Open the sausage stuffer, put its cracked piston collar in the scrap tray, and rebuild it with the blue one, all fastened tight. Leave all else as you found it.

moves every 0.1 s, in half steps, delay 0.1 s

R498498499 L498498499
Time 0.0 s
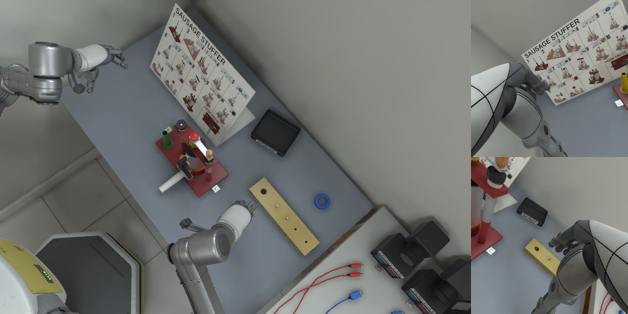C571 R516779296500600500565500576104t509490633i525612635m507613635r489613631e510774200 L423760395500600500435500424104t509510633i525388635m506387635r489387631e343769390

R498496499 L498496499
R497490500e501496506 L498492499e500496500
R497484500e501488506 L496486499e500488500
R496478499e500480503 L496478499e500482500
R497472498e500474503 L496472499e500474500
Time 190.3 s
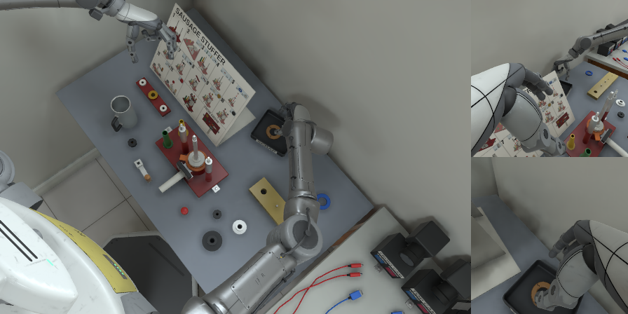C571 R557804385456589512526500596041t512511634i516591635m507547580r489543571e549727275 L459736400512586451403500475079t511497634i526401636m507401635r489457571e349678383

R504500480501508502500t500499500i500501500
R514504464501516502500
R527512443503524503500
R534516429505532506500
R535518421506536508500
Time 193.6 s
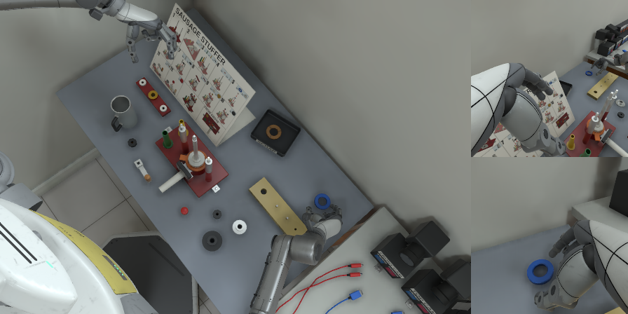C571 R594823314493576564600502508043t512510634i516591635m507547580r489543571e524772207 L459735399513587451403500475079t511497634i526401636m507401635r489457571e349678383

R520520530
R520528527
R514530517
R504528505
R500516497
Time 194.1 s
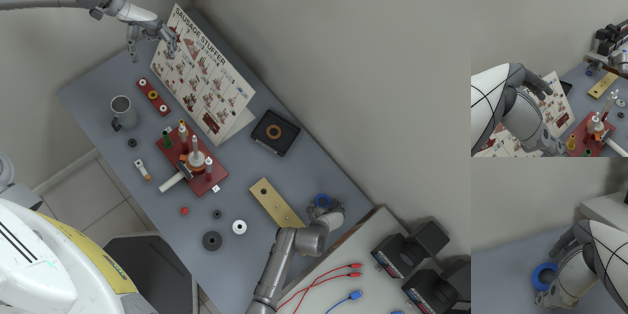C571 R599829321493576564600503508043t512510634i516591635m507547580r489543571e525772217 L459735400512587451403500475079t511497634i526401636m507401635r489457571e349678383

hold
Rt500502500i500497500
Rt501503500i500495500
R499504498
Ri500495500
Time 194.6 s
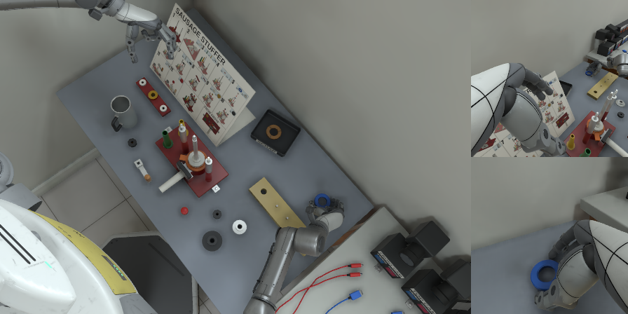C571 R599831321493576564600503508041t512511634i516589635m507547580r489543571e525772218 L459735399513587451403500475079t511497634i526401636m507401635r489457571e349678383

Rt501503500i500495500
R500504497t501504500i500495500
Ri500495500
Ri500495500
Ri500495500
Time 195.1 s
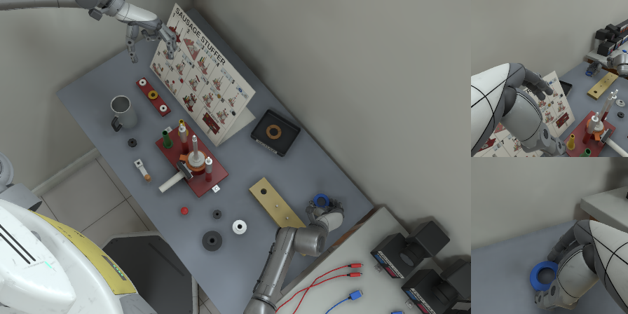C571 R599831321492576564600503508037t512511634i516582635m507547580r489543571e525772218 L459735399513587451403500475079t511497634i526401636m507401635r489457571e349678383

Rt500501501i500499500
Rt500506500i500495499m500500499r500500499
Rt500509500i500493499m500500496r500500497
R499496498t500509500
R500482497t501510500i501493499m500500496r500500497e509494495
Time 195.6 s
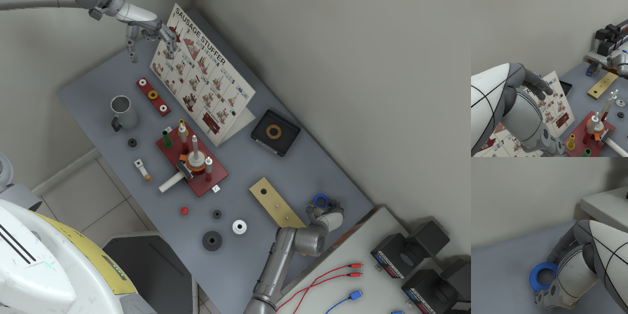C571 R599831321492576564600503508035t512512634i516579635m507547578r489543569e525772218 L459735399513587451403500475079t511497634i526401636m507401635r489457571e349678383

R502470499t500510499i501492498m500500497r500500497e514492488
R500462497500500500500t500509499m500500497r500500497
R497470497t500509499i501491499m500500497r500500497
R497484497t500509499m500500497r500501497
R499496498t500506500i500495500m500500497r500501497
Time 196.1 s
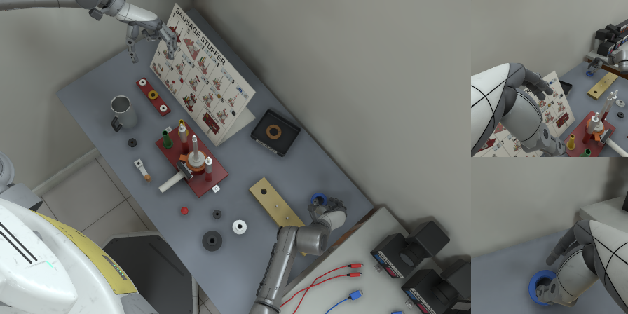C571 R599824321493577564600503508023t514520633i517571634m507547573r489543565e528771215 L459735399513587451403500475079t511497634i526401636m507401635r489457571e349678383

Rt500499501i499503501m500500508r500500507
Rt500501501i499501501
R500498497t500504501i499499501
Rt501506500
R499498498t501507500i500495500
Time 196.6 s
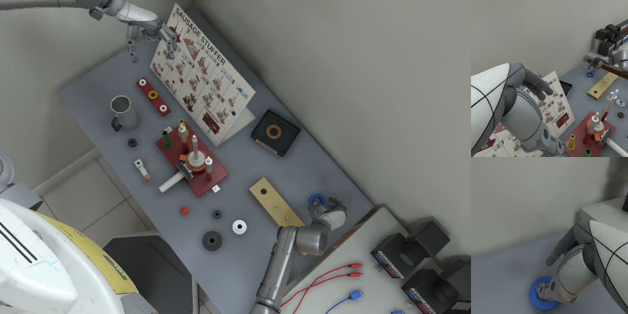C571 R599824321493577564600503508018t514524635i516570636m507547580r489543571e528771215 L459735399512587451403500475079t511497634i526401636m507401635r489457571e349678383

Rt501507500i501494500
hold
Rt501505500i501495500
Rt501505500i501495500
Rt501505500i500495500
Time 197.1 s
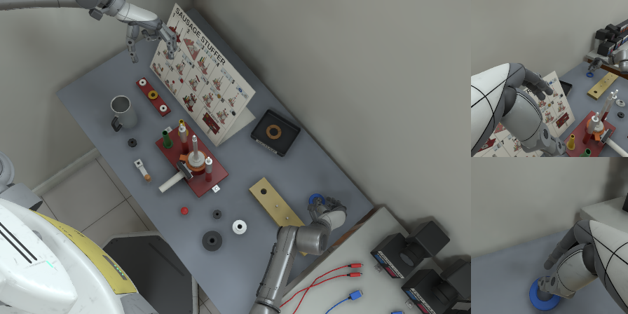C571 R599824321493577564600503508006t516533635i517563636m507547580r489544571e528771215 L459735399513587451403500475079t511497634i526401636m507401635r489457571e349678383

Rt501505500i500495500
Rt501505500i500494500
Rt500502500i500499500
Rt499497500i499508500
Rt499492500i499513500
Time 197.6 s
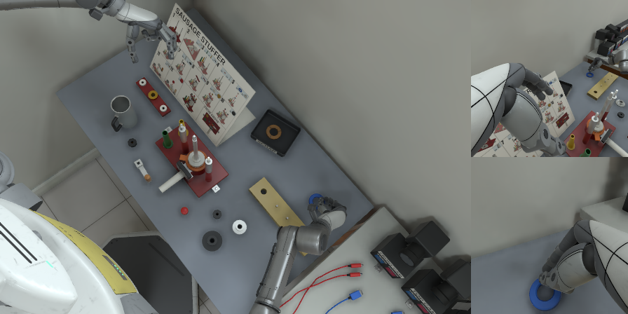C571 R599824321493577564600503508000t517539635i518557636m507547580r489544571e528771215 L459735399513587451403500475079t511497634i526401636m507401635r489457571e349678383

Rt499490500i499514500
Rt498489500i499513500
Rt498489500i499512500
Rt498489500i499512500
Rt498489500i500511500
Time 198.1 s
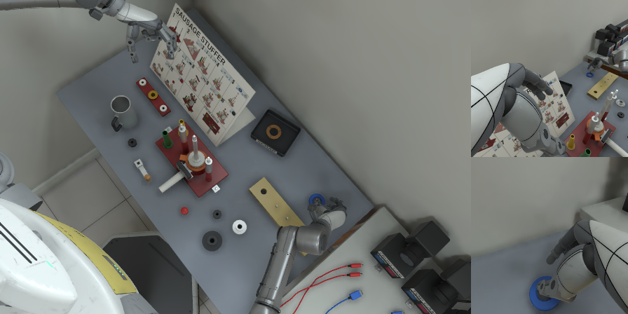C571 R599824321493577564600503508021t514525635i516577636m507547580r489544571e528771215 L459735399513587451403500475079t511497634i526401636m507401635r489457571e349678383

Rt498488500i500511500
Ri500508499
Rt499494499
Ri500502500
hold
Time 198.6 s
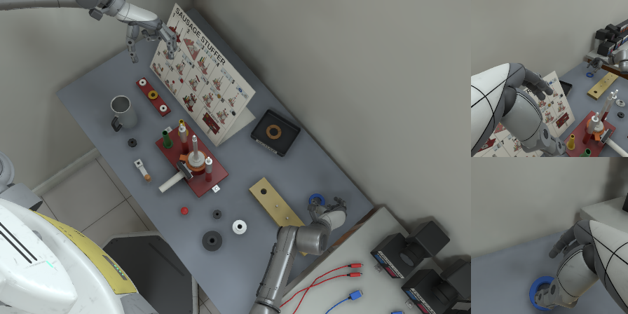C571 R599824321493577564600503508042t512511634i516590635m507547580r489544571e528771215 L459735399513587451403500475079t511497634i526401636m507401635r489457571e349678383

hold
hold
R490506498
R479516497500500497500
R476524497
R479526497
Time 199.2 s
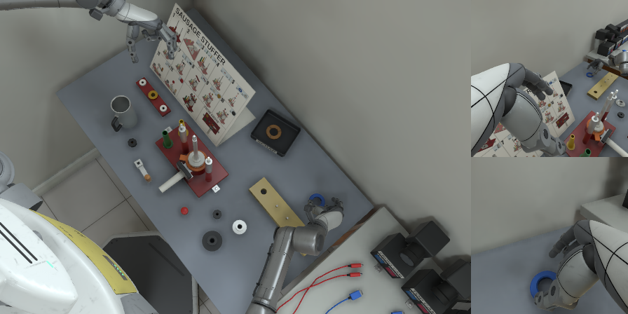C571 R596827321493577564600502508043t512510634i516591636m507547580r489544571e525772215 L459735399512587451403500475079t511497634i526401636m507401635r489457571e349678383

R487524498
R495524497
R499516498
hold
R500510497
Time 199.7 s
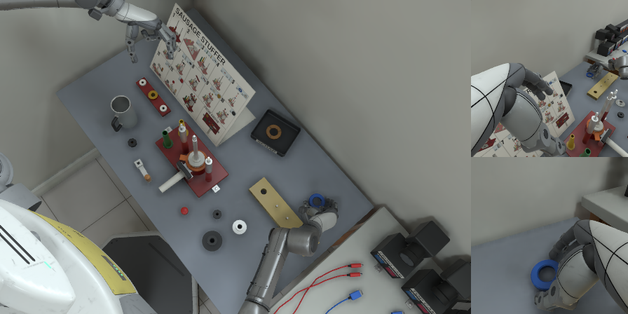C571 R594831321493576564600502508042t512511633i516591636m507547580r489544571e522774216 L459735399513587452403500475079t511497634i526401636m507401635r489457571e349678383

Rt500500501
hold
R500508497t500500501
R500506497
Rt500502500i500496500
hold
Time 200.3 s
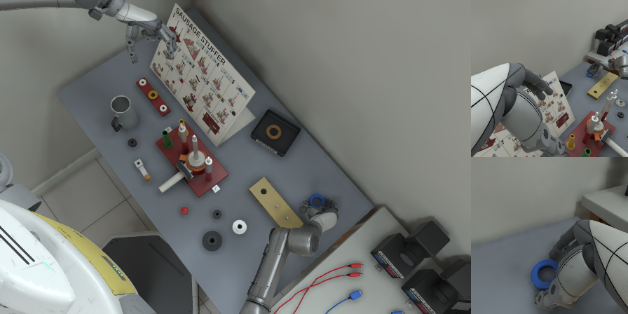C571 R594831321492576564600503508042t512511634i516591636m507547580r489544571e522774216 L459735399513587451403500475079t511497634i526401636m507401635r489457571e350679383

R500506497i500496500
Ri500495500
Rt500503500i500495500
Ri500495500
Ri500494500
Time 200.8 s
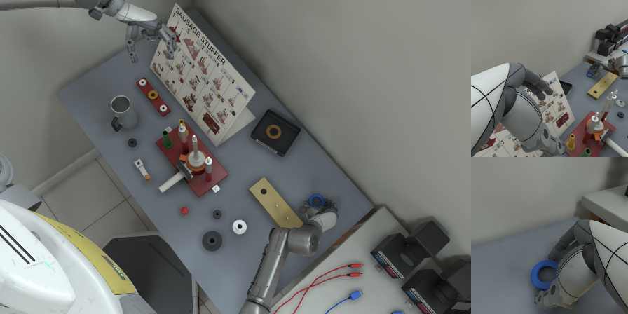C571 R594831321493576564600503508038t512511634i516584636m507547580r489544571e522774216 L459735399513587451403500475079t511497634i526401636m507401635r489457571e349678383

Ri500494500
Rt500504500i500494500
Rt500501500i500498499
Rt500505500i501494499m500500499r500500499
Rt500509500i501492498m500500496r500500497
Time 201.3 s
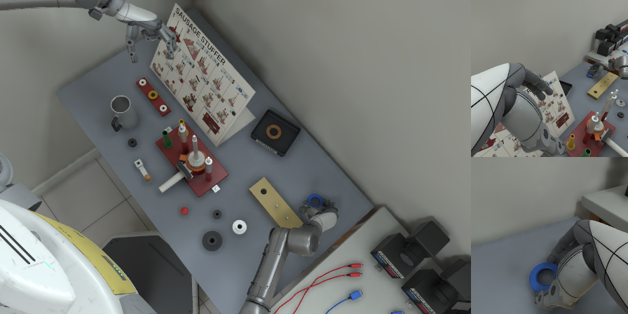C571 R594831321493576564600503508036t512511634i516578636m507547580r489544571e522774216 L459735399513587451403500475079t511497634i526401636m507401635r489457571e349678383

Rt500509500
Rt501510500i501492499m500500496r500500497
Rt501510500m500500497r500500497
Rt501510500m500500497r500500497
Rt501510500m500500497r500500497
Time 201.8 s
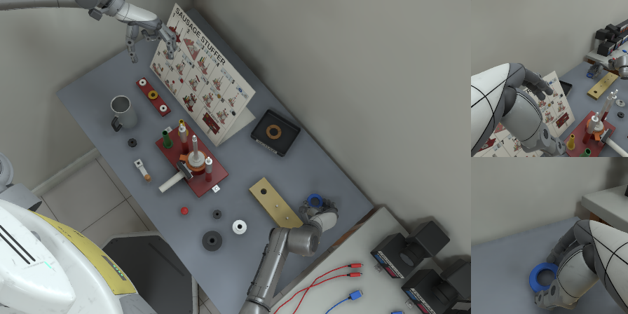C571 R594831321493576564600503508035t512511634i517577635m507547575r489544567e522774216 L459735399513587451403500475079t511497634i526401636m507401635r489457571e349678383

R500502497
R500496497t501510499m500500497r500501497
R502492499
R502486499t501510499m500500497r500501497
R500480497
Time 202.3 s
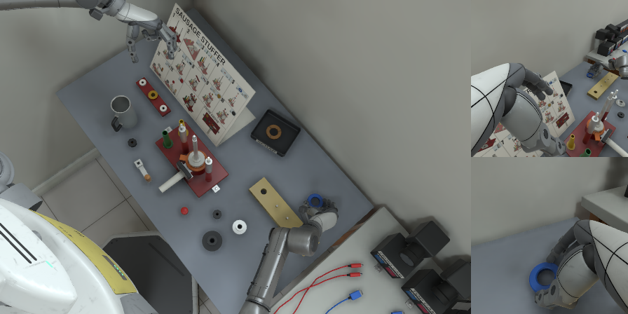C571 R594830321493577564600502508034t512512634i517577636m507547571r489544563e522774216 L459735400512587451403500475079t511497634i526401636m507401635r489457571e349678383

R499476496t501509500m500501498r500501499
R497474497
R499476498
R500484500
hold
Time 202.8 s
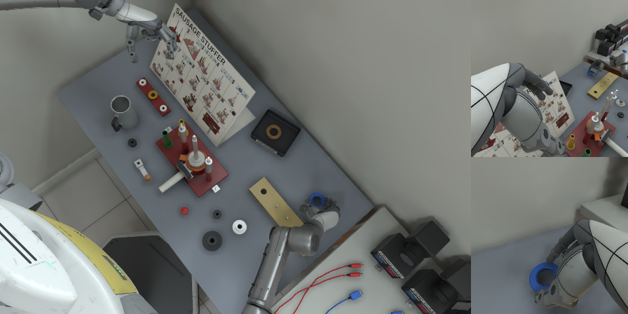C571 R594825321494577564600502508034t512512634i517577636m507548568r489546561e523773214 L459735399513587451403500475079t511497634i526401636m507401635r489457571e349678383

hold
hold
R490488501502494499500e516492491
R480476504502486499500e529484478
R465462509500476500500e542474469
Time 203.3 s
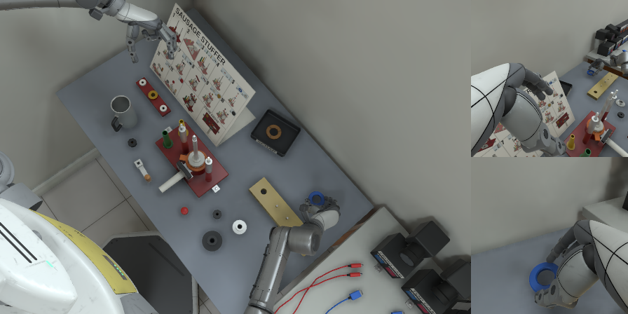C571 R593823321492576564599501511034t512512634i517577636m507548568r489546561e524773212 L459735400513587451403500475079t511497634i526401636m507401635r489457571e349678383

R454452513500466500500e554464465
R448446516500462500500
R446444517498462501500
R445442518500460503500t502510499i500491498r500501500
R445442518501460502500t500506499i500493499
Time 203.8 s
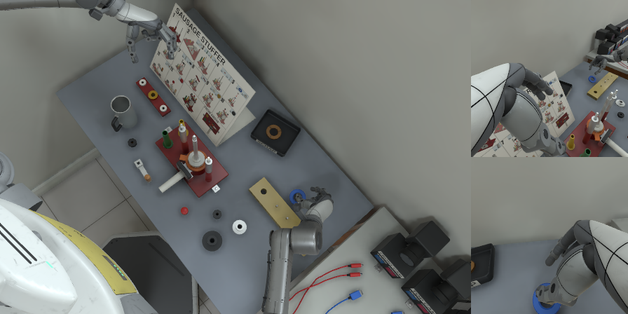C571 R579810326474577558592501540023t514520634i517570634m507548568r489546561e537764203 L459735399513587451403500475079t511497634i526401636m507401635r489457571e349678383

R445444515500462500500t500500501i499503501m499499512r500498510
R465464509498474501500t500502501i499502502r500497510
R488484502t500503500i499500501
Rt501506500i500496500
Rt501506500i500494500
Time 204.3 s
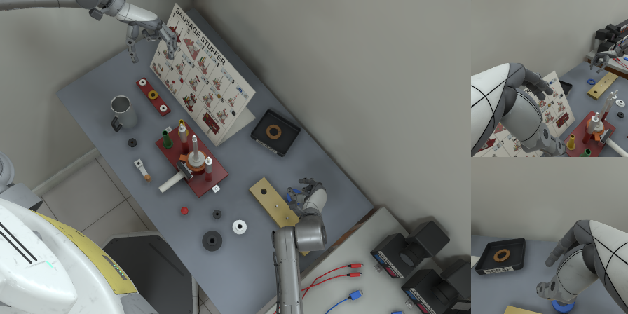C571 R570801328462577551581502559017t514525634i516569636m506547580r489543571e549752201 L459735399512587451403500475079t511497634i526401636m507401635r489457571e349678383

Rt501505500i501495500
Rt501505500i501495500
Rt501505500i501494500
Ri500495500
Rt501504500i500495500
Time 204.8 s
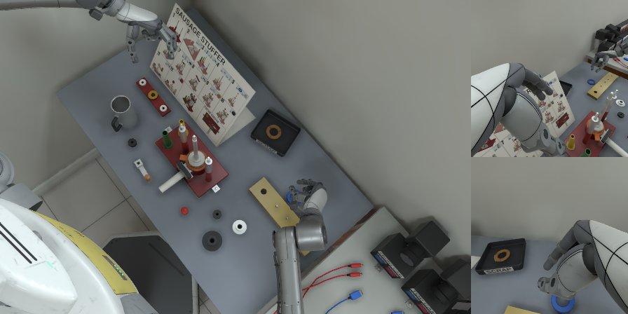C571 R570801328461577551581502559005t516533634i518561636m506547580r489543571e550752201 L459735399512587451403500475079t511497634i526401636m507401635r489457571e349678383

Rt501504500i501495500
Rt501504500
Rt501504500
R499502498t501504500 L500502497
R499514498t501504500e501516504 L500512497e505518503
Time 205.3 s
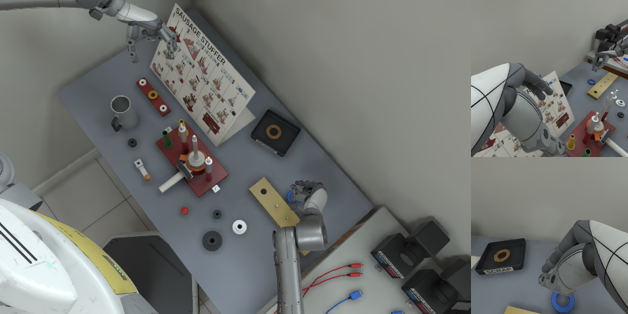C571 R570801328461577551581502559000t517538634i519556636m506547580r489543571e550752201 L459735399513587452403500475079t511497634i526401636m507401635r489457571e349678383

R499530498t501504500e501534504 L499530498e504536502
R499544498t501504500e500546503 L499544498e504548502
R499548498t501504500e498546504 L499548498e504550502
R500548497t500502500i499498500e498544504 L499548496e505550503
R500538497t500505498i500493498m500500499r500500499e501540504 L499540496e504544502
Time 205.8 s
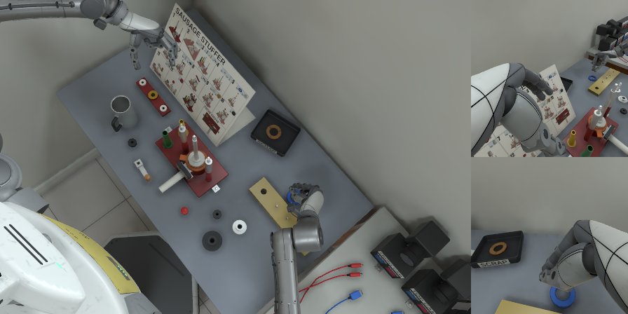C571 R570812328461577551581502559000t517543635i518556636m506547580r489543571e549760201 L459746400512587451403500475079t511497634i526401636m507401635r489457571e349687383

R500524497t500504498i500494498m501500497r500500497e504534502 L500524497e504536502
R499508498m501500496e504516502
Rt500504499r500500497e503502503
Rm500500497r500501497
L497500497
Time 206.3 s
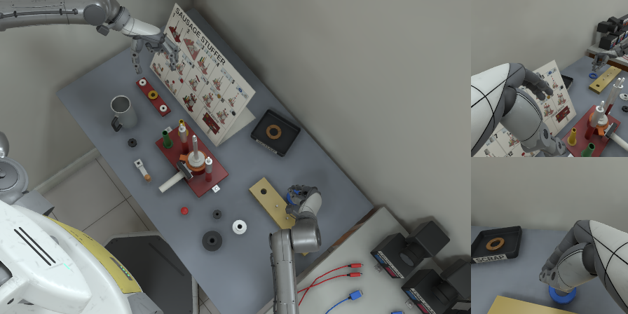C571 R570816328461577551581502559000t517542634i518555635m507547576r489543568e550767201 L459750399513587452403500475079t511497634i526401636m507401635r489457571e349693383

Rm500500498
R500500497499502498500t500503499i500497499
R499500498493510498500t498491501i499511502m500500502r500500502
R497500500487516498500t496476501i498528502m500500505r500499504
R497502500483522499500t495470499i498533500m500500506r500499505
